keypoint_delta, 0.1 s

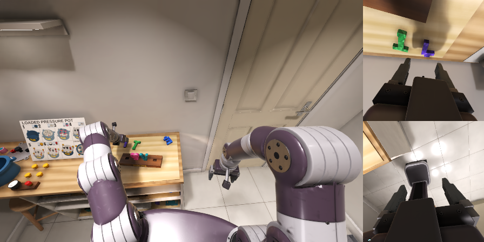R 192 631 272, 0 100 0, 99 0 -12, 94. L -435 759 603, -9 85 52, -100 -8 -3, 66. Base. Camera 1688, 0 69 73, 100 0 0

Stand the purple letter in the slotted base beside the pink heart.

R500500500 L484535510516500513517488511 B500500500
